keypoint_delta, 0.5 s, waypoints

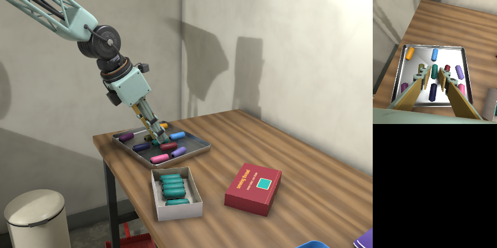R -87 436 970, 40 88 27, 55 0 -84, 30. Base. Camera 484, 0 38 92, 100 -1 0

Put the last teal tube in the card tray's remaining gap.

R500508500506501491494501510 B500500500
